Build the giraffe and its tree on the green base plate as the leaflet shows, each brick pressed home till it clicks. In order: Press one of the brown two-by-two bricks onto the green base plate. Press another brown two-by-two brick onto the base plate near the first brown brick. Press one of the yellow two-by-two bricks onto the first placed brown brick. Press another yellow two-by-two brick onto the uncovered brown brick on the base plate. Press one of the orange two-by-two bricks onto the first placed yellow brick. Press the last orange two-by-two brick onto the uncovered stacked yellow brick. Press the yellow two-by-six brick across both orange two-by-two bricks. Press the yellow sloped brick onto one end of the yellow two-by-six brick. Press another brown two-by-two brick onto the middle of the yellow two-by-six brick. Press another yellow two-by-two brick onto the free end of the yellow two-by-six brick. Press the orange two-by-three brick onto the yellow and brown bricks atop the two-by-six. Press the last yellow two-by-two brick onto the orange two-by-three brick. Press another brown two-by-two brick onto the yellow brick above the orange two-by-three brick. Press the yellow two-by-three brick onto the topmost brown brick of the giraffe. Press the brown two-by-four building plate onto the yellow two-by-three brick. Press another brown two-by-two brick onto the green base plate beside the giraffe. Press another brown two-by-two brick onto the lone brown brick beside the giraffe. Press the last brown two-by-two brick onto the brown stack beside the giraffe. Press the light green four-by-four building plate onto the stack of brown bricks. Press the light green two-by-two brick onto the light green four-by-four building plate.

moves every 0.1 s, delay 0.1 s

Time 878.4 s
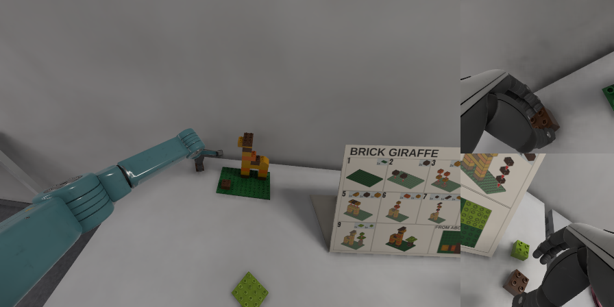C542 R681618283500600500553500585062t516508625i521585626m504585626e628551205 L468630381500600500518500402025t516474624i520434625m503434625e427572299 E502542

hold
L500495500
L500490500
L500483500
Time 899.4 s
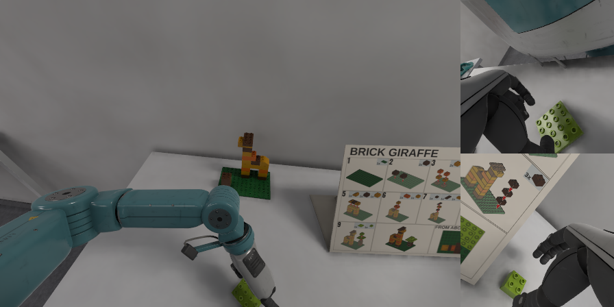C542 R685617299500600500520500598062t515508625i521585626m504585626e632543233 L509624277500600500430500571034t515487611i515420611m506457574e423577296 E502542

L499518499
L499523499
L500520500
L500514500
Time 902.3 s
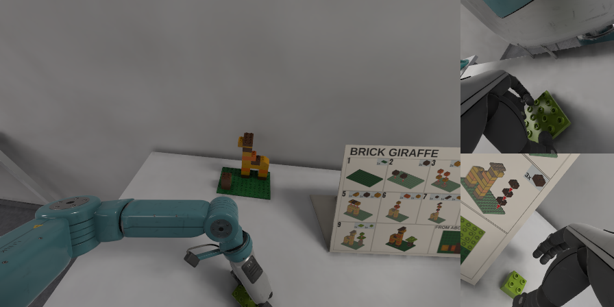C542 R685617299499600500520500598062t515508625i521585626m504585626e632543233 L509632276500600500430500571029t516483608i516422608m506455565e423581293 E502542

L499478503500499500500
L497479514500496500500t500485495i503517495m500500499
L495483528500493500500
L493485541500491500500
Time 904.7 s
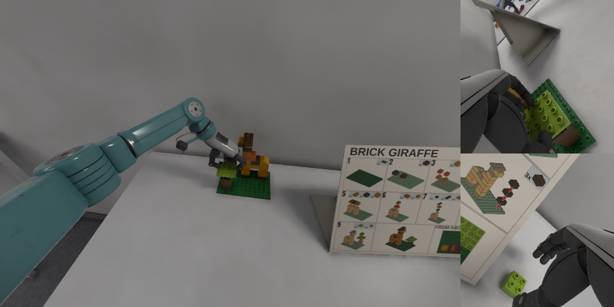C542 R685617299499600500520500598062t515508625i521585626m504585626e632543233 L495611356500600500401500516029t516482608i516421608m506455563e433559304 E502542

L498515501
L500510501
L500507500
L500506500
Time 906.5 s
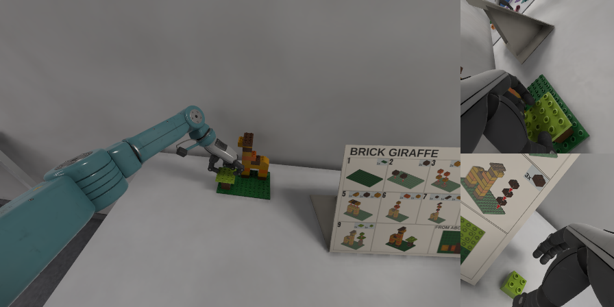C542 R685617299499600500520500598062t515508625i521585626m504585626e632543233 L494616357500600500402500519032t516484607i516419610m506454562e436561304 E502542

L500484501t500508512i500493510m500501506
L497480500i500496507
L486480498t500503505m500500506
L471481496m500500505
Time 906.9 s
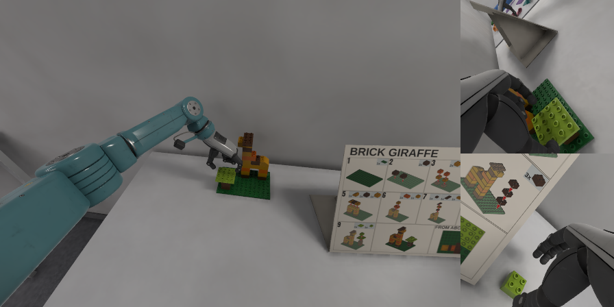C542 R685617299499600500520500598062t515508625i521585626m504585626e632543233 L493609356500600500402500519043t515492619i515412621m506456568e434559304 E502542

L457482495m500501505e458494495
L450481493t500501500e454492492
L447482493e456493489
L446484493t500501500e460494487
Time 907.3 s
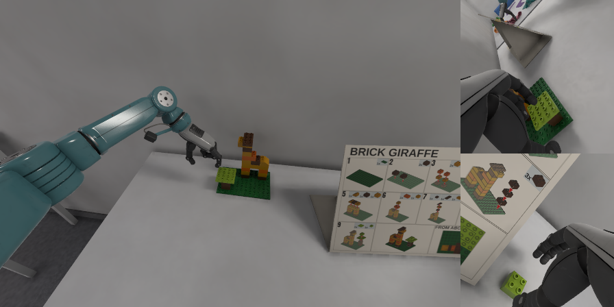C542 R685617299499600500520500598062t515508625i521585626m504585626e632543233 L475601354500600501402500518043t515493620i515412621m506457574e417557303 E502542

L445487493
L445488493
L445491493
L446493493
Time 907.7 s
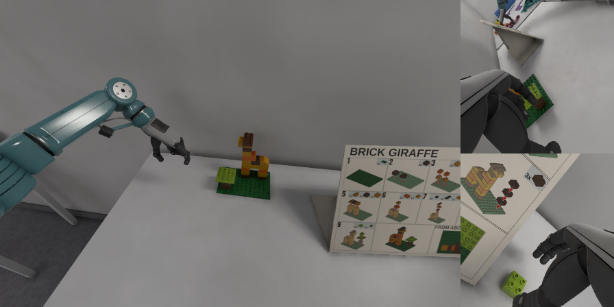C542 R685617299499600500520500598062t515508625i521585626m504585626e632543233 L454596352501600501402500518043t515493620i515412621m506457574e401554297 E502542

L454497494
L466499495
L481501497
hold
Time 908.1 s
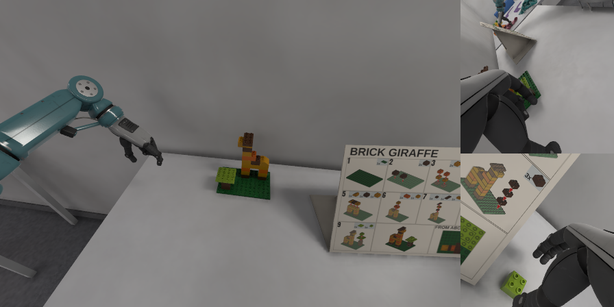C542 R685617299499600500520500598062t515508625i521585626m504585626e632543233 L434594350501600500402501518043t515493620i515412621m506457574e392554291 E502542

hold
hold
hold
hold
hold
hold
Re500502496
Re500502496
Re500502496
Re500502496
Re500502496
Re500502496
Re500502496
Re500502496
Re500502496
Re500502496
Re500502496
Re500502496
Re500502496
Re500502496
Re500502496
Re500502496
Re500502496
Re499528486
Re498532485
Re497537484
Re496543483
Re495549482
Re494556482
Re493557482
Re493556482
Re493556482
Re493556482
Re493556482
Re493556482
Re493556482
Re493556482
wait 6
Re499503497
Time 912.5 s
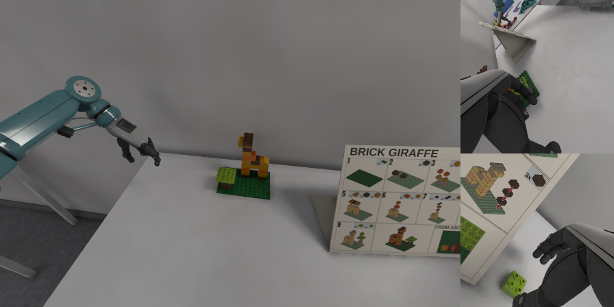C542 R685617299499600500520500598062t515508625i521585626m504585626e632543233 L433594349500600500402500519043t515493620i515412621m506457574e391554291 E502542

hold
hold
hold
Re499499499
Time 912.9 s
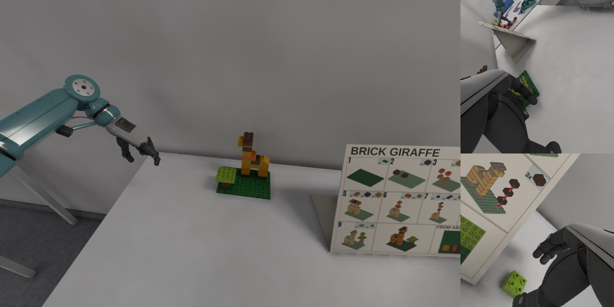C542 R685616299499600500520500598062t515508625i521585626m504585626e632543232 L433594349500600500402500519043t515493620i515412621m506457574e391553290 E502542

Re499499500 L500500500
Re499500498
Re499500498
Re499501499
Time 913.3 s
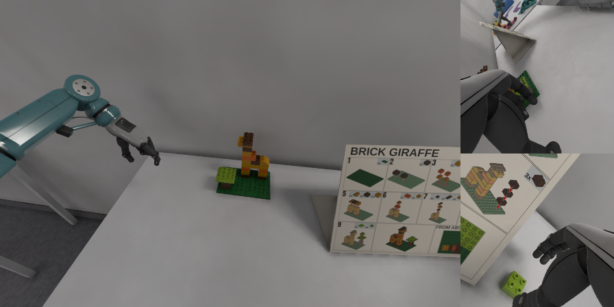C542 R685617299499600500520500598062t515508625i521585626m504585626e632543232 L433594349500600500402500519043t515493620i515412621m506457574e391553290 E502542

Re499501499
Re499501499
Re499500499
Re499500498
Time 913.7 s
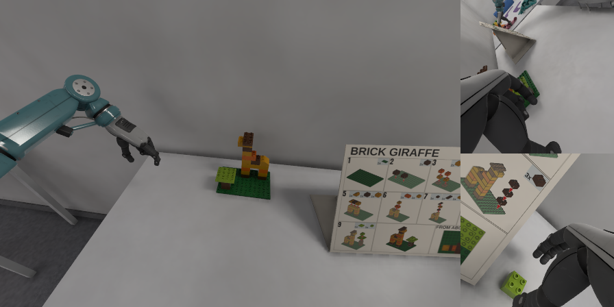C542 R685617299499600500520500598062t515508625i521585626m504585626e632543232 L433594349500600500402500519043t515493620i515412621m506457574e391553290 E502542

Re499501499
Re499501499
Re499501499
Re499501499
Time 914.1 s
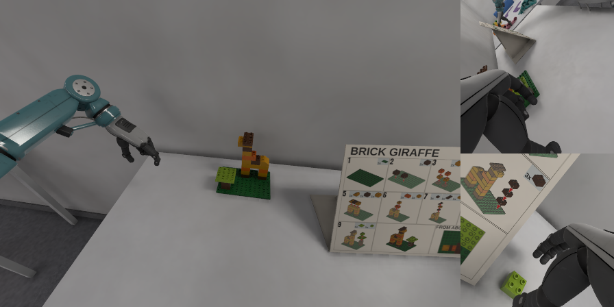C542 R685617299499600500520500598062t515508625i521585626m504585626e632544232 L433594349500600500402500519043t515493620i515412621m506457574e391553290 E502542

R500500500e499501499
Re499501499
Re499501499
Re499501499
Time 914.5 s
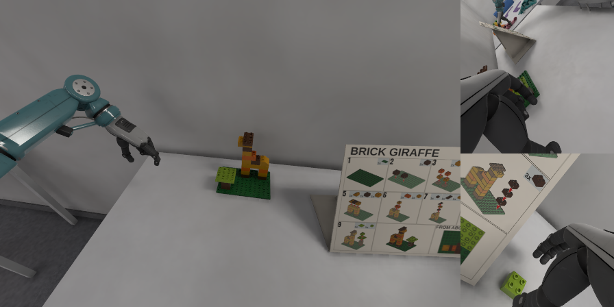C542 R685616299499600500520500598062t515508625i521585626m504585626e632544232 L433594349500600500402500519043t515493620i515412621m506457574e391553290 E502542

Re499501499
Re499501497
Re499501497
Re499501499
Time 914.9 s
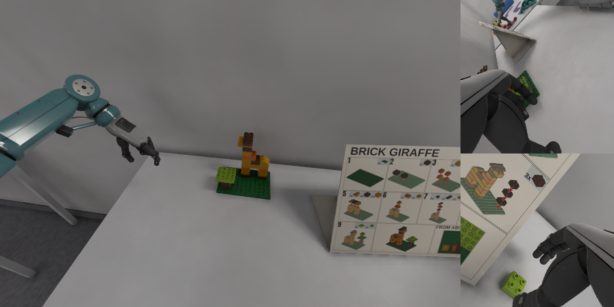C542 R685616299499600500520500598062t515508625i521585626m504585626e632545231 L433594349500600500402500519043t515493620i515412621m506457574e391553290 E502542

Re499501499
Re494545489
hold
hold
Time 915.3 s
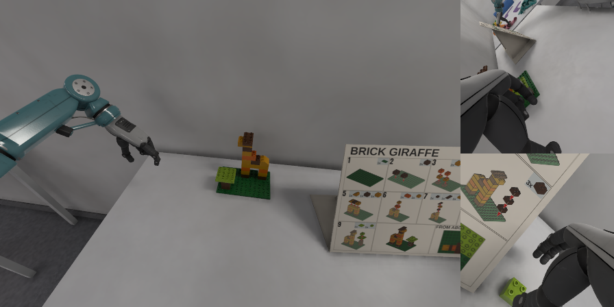C542 R683616301499600501518499598062t515508625i521585626m504585626e632546232 L433594349500600500402500519043t515493620i515412621m506457574e391553291 E502542

R517503474499508499500
R524503463499511498500
R524501465
R518499475499507498500
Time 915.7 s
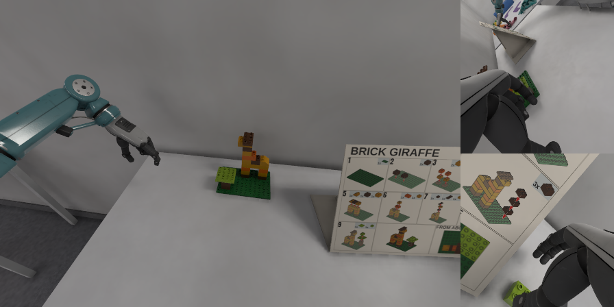C542 R683617300499600500519500598062t515508625i521585626m504585626e631553230 L433594349500600500402500519043t515493620i515412621m506457574e391553290 E502542

hold
hold
hold
hold
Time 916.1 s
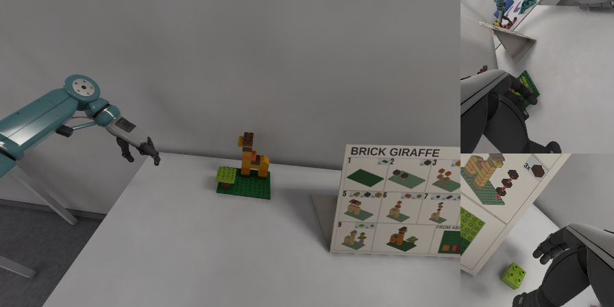C542 R686617296501600499523501597062t515508625i521585626m504585626e630555226 L433594349500600500402500519043t515493620i515412621m506457574e391553290 E502542

R497515505501499500500t500502500i500499500m500497500
R495530510501497501500t500508500i500493500m500491500
R495531510t500511500i500489500m500488500
R497521505t500511500i500489500m500488500
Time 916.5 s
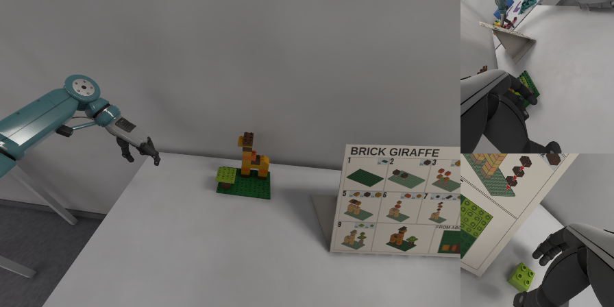C542 R685625299500600500521500598053t515512625i521581626m504580626e629560230 L433594349500600500402500519043t515493620i515412621m506457574e391553290 E502542

R499510500t500510500i500488500m500487500
Rt500510500i500486500m500487500
R501501500t500510500i500491500m500494500
Rt500499499m500500499
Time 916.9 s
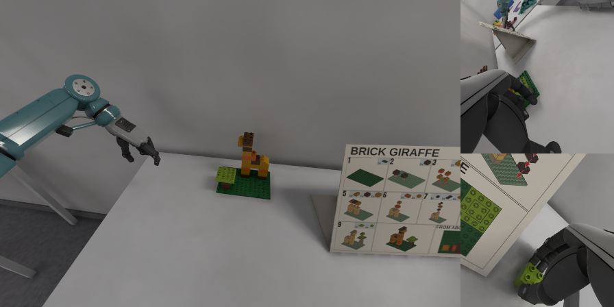C542 R684629299500600500521500598028t515523625i521567626m504565626e628564233 L433594349500600500402500519043t515493620i515412621m506457574e391553290 E502542

R500501500t501513496i500492497m500495497
Rt502525492i499484494m500490496
Rt503535487i499479491m500488495
hold
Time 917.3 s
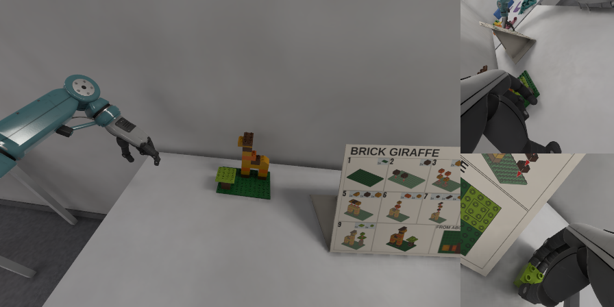C542 R685629299500600500521500598026t515524624i521565625m504564625e627564233 L433594349500600500402500519043t515493620i515412621m506457574e391553290 E502542

Ri499479492m501488496
hold
hold
hold
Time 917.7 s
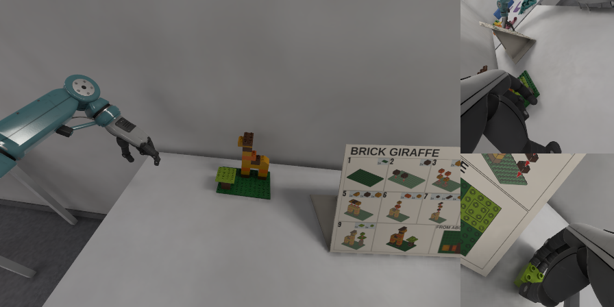C542 R685629299500600500521500598025t515525624i520565625m504565625e628564233 L433594349500600500402500519043t515493620i515412621m506457574e391553290 E502542

R500495500
R500489500
R500482500
R500480500
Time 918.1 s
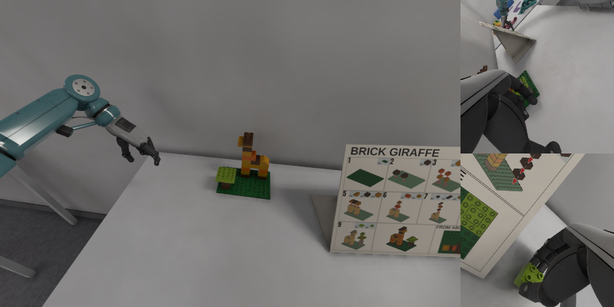C542 R684627299500600500521500598025t515525624i520565625m504565626e628563232 L433594349500600500402500519043t515493620i515412621m506457574e391553290 E502542

R500486500
hold
hold
R500500500
hold
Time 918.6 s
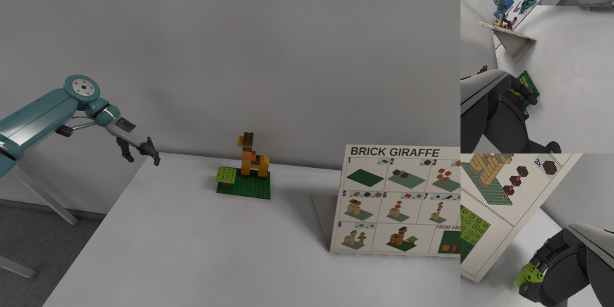C542 R684621299500600500521500598025t515525624i520565625m504565626e629559230 L433594349500600500402500519043t515493620i515412621m506457574e391553290 E502542

hold
Re502491502
Re503486502
Re503486502
Re502490501
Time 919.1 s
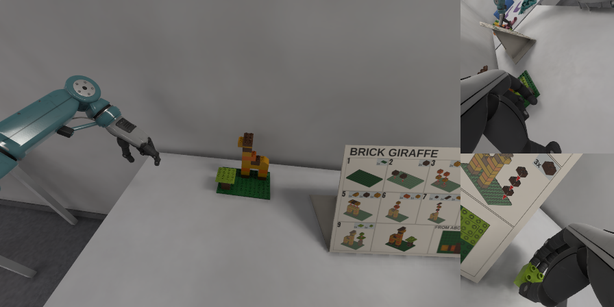C542 R685622299500600500521500598025t515525624i520565625m504565626e630557231 L433594350500600500402500519043t515493620i515412621m506457574e391553291 E502542

Re502491502
Re502492503
hold
Re501493502
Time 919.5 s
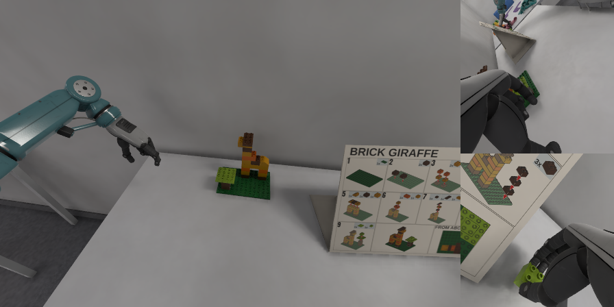C542 R685622299500600500521500598025t515525624i520565625m504565626e631553231 L433594349500600500402500519043t515493620i515412621m506457574e391553291 E502542

hold
Re501493503
hold
hold
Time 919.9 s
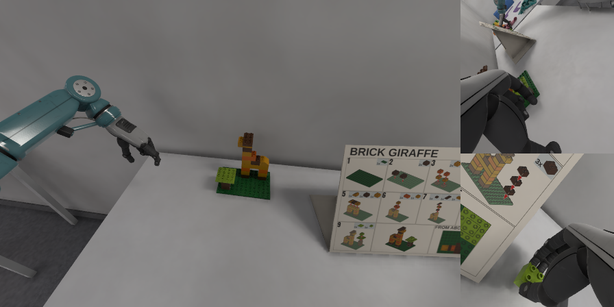C542 R684622300500600500521500598025t515525624i520565625m504565626e631550232 L433594350500600500402500519043t515493620i515412621m506457574e391554291 E502542

Re500496501
hold
hold
hold
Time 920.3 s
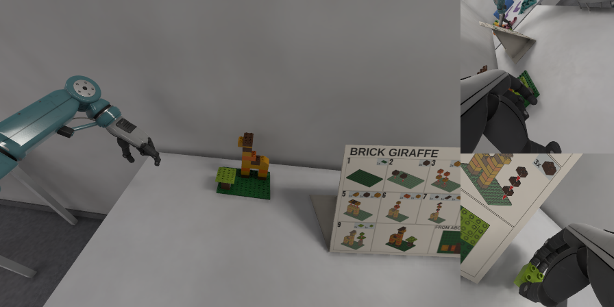C542 R685622299500600500521500598025t515525624i520565625m504565626e631549233 L433594349500600500402500519043t515493620i515412621m506457574e391553290 E502542

R499484500
R498467501
R496453501
R493448502
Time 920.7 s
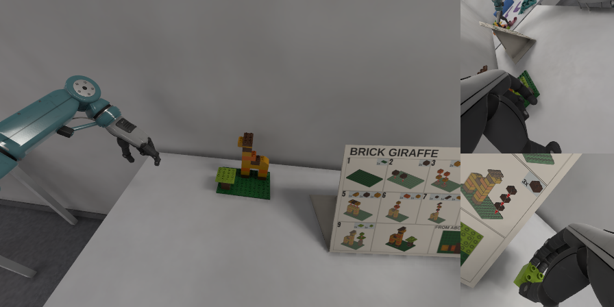C542 R684615300500600500521500598025t515525624i520565625m504565626e632545230 L433594349500600500402500519043t515493620i515412621m506457574e391553290 E502542

R489446503
R485446504
R481447505500499501500e499485486
R478449506e499491488
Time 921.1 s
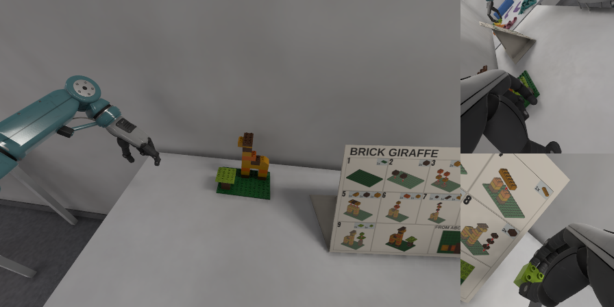C542 R679590301500600500521500598025t515525624i520565625m504565626e632534223 L433594349500600500402500519043t515493620i515412621m506457574e391553291 E502542

R475451507e498491489
R472453508
R468456509
R464459511
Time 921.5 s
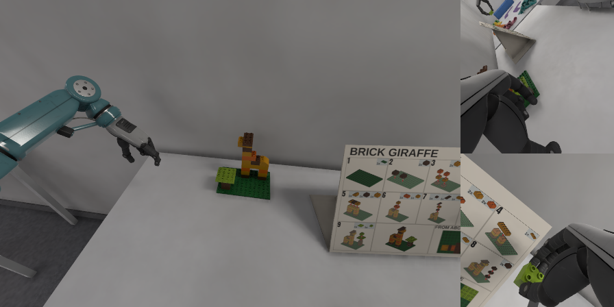C542 R669572304500600500520500598025t515525624i520565625m504565626e631530218 L433594349500600500402500519043t515493620i515412621m506457574e391553291 E502542

R462462511t502533488m500487495
R459464512
R457467513500499500500
R455470514
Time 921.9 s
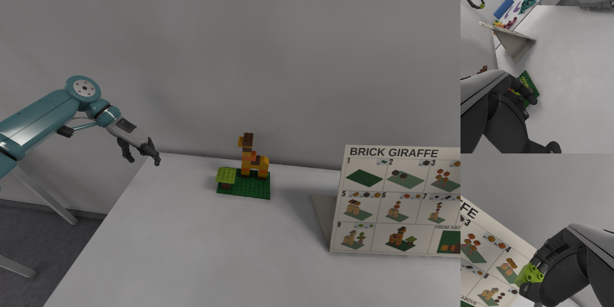C542 R651553309500600500520500598025t515525624i520565625m503565626e631529220 L433594349500600500402500519043t515493620i515412621m506457574e391553291 E502542

R453473514
R452475513
R451478514
R450480514e489510549
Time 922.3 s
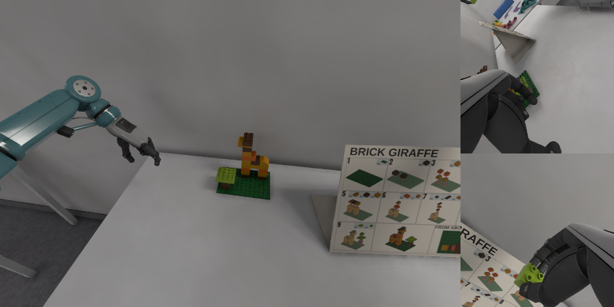C542 R631542315500600500519500598025t515525624i520565625m503564626e631540234 L433594349500600500402500519043t515493620i515412621m506457574e391553291 E502542

R449483514e489497539
R448485514e490488531
R447488515500499501500e489486529
R447491516e488482526
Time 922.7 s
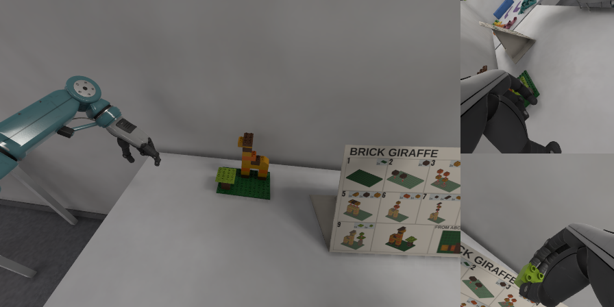C542 R610535322500600500519500598025t515525624i520565625m503565626e627540252 L433594349500600500402500519043t515493620i515412621m506457574e391553291 E502542

R446493516e487479524
R450495513e486480523
R469498508e491489514
R489500504e497495504
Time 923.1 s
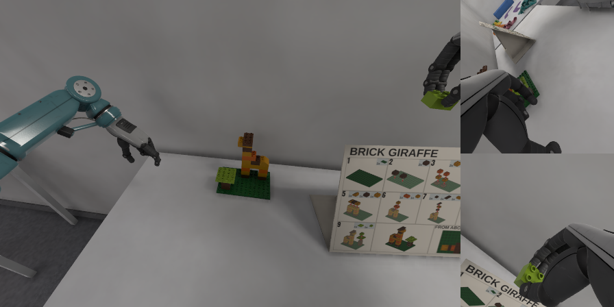C542 R590532327500600500519500598025t515525624i520565625m503565626e622532263 L433594349500600500402500519043t515493620i515412621m506457574e391554291 E502542

hold
hold
hold
R500500500
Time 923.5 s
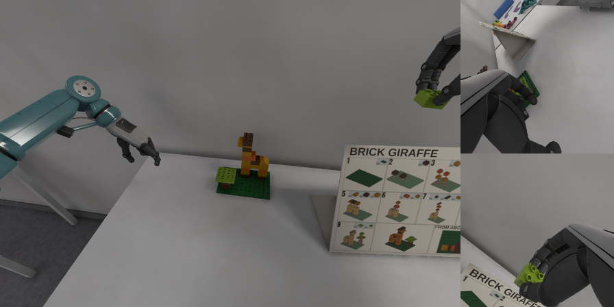C542 R588532328499600500519500598025t515525624i520565625m503565626e621531264 L433594349500600500402500519043t515493620i515412621m506457574e391553291 E502542

R497500501
R478500506e493490509
R458501512e485483519
R446502515500499499500e478482526
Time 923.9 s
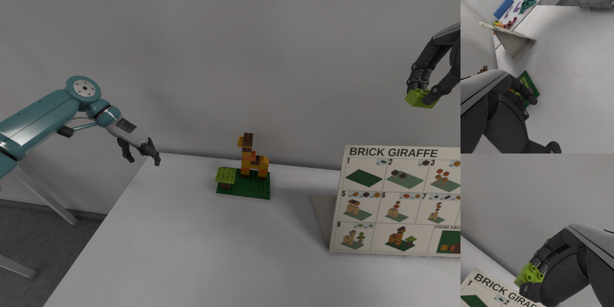C542 R582532330499600500519500598025t515525624i520565625m503565626e620530265 L433594350500600500402500519043t515493620i515412621m506457574e391554291 E502542

R445505516e476483527
R447507515e473487527
R448510514e471492528
R447514515t501533488e469498527
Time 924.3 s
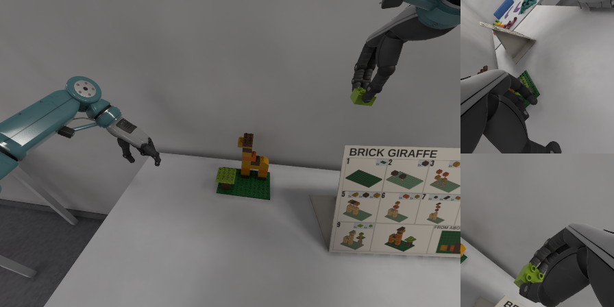C542 R559535337500600500518500598025t515525624i520565625m503565626e610523277 L433595350500600500402500519043t515493620i515412621m506457574e391553291 E502542

R448515516e466498526
R449518514
R451521513500499501500
R452525514
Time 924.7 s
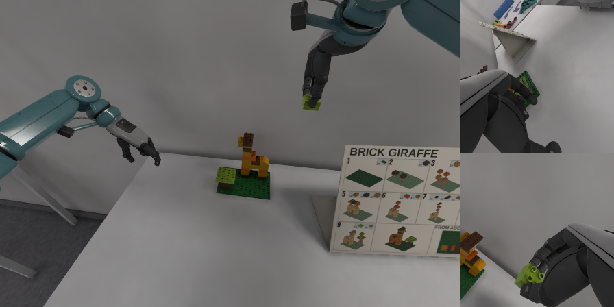C542 R537542343500600500518500598025t513525624i520565625m503565626e596522288 L433594350500600500402500519043t515493620i515412621m506457574e391554291 E502542

R453527514
R455531513
R457534512e466510513
R461537511
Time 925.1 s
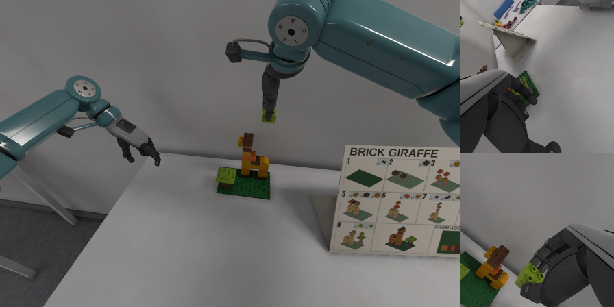C542 R518554349500600499517501599025t513525624i520565625m503565626e580526296 L433594350500600500402500519043t515493620i515412621m506457574e391553291 E502542

R464540510
R467544509501499500500
R470546508t504533488m502486494
R475549507
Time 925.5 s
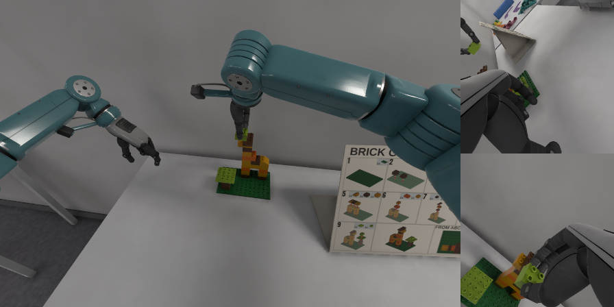C542 R503571354500600500516500599025t513525624i520565625m503565626e567533300 L433594349500600500402500519043t515493620i515412621m506457574e391553291 E502542

R480552506
R485553504
R489552503
R494545502
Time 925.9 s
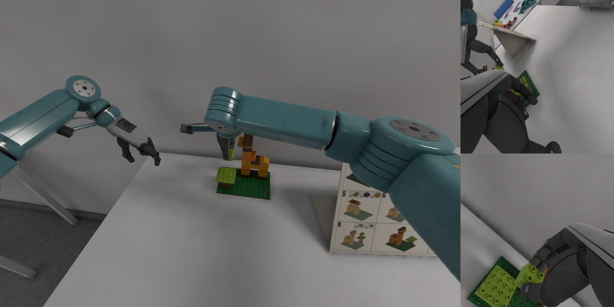C542 R495593356500600500516500599025t513525624i520565625m505565626e559545301 L433594349500600500402500519043t515493620i515412621m506457574e391553291 E502542

R498534501
R499518500
R500506500t505533488m500486493
hold
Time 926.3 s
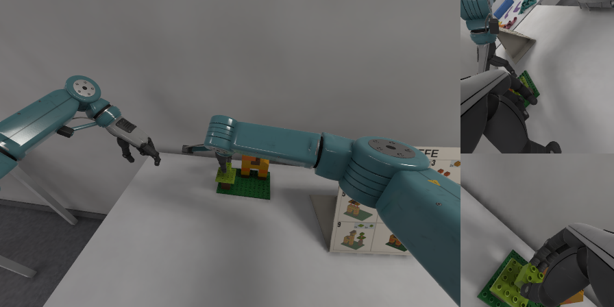C542 R494605356500600500516500599025t513525624i520565625m505565626e556553300 L433594349500600500402500519043t515493620i515412621m506457574e391553291 E502542

hold
hold
R499506501500499498500
R498512502501499497500
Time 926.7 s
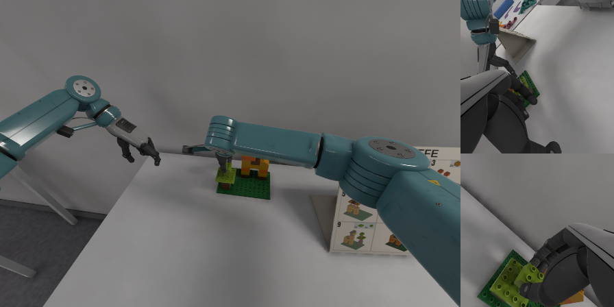C542 R494605356500600500516500599025t514524624i520565625m504565625e557553300 L433594349500600500402500519043t515493620i515412621m506457574e391553291 E502542

R498513501501499497500
R499510500
R500508500
R501506500
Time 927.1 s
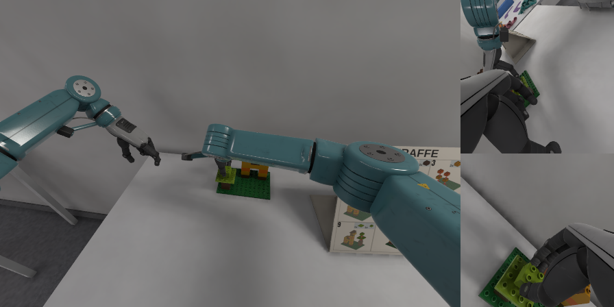C542 R493610357503600501515499599025t514524624i520565625m504565625e554555300 L433594349500600500402500519043t515493620i515412621m506457574e391553291 E502542

R501506500
R501508499
R502510499
R503512499
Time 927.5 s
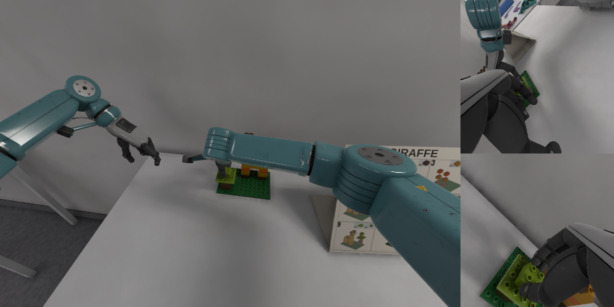C542 R493612357503600502515498599025t514525624i520565625m504565625e554556299 L433594350500600500402500519043t515493620i515412621m506457574e391553291 E502542

hold
R502510499
hold
Ri500478492m500488496
hold
R502507499t502518496i500489497m500494498
R501502499t500499500i499500500m501500500
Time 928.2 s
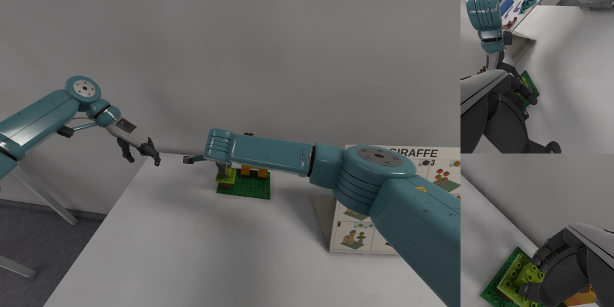C542 R493612357503600502515498599025t514525624i520565625m503565625e555557300 L433594350500600500402500519043t515493620i515412621m506457574e391554291 E502542

R500499500i500501500m501501500
R500499500t500499500i500501500m500501500
R500498500t500499500i500502500m500502500e500495501
R500497500t500498500i500502500m500502500
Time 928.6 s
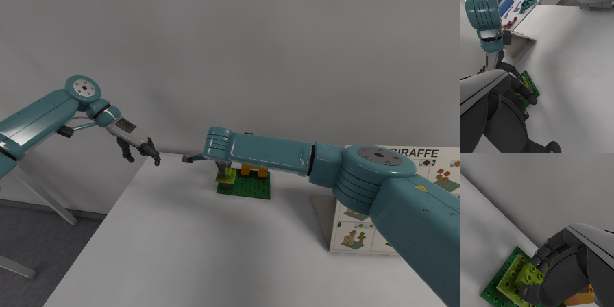C542 R493612357503600501515499599030t514522624i520567626m504567626e554556299 L433594349500600500402500519043t515493620i515412621m506457574e391553290 E502542

R500491500t501493499i500509499m500508499
R500483500t501489500i501513500m500513500
R499476495t501486500i501517500m500517500
R498472487t501488500i501514500m500515500
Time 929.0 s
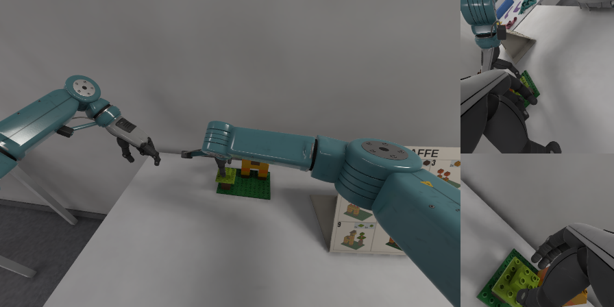C542 R493607357503600501515498599049t514514624i520578625m504577625e555554300 L433594349500600500402500519043t515493620i515412621m506457574e391553290 E502542

R497468479
R496464472e506481502
R495463467
R495463463
